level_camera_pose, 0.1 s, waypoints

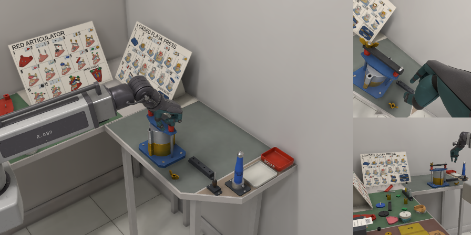R -41 973 1339, 0 100 1, 79 -1 61, 11, tips 15 26 122, 15 69 123, 6 36 87, -9 31 79, -18 32 70. Base. Camera 2029, -1 57 82, 100 1 0
R490743585500600501579499561011t500500500i500500500m500500500r500500500l500500500 B500500500

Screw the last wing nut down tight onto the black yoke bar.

R494759576500600501574499567011i501501501r500500499l501501500
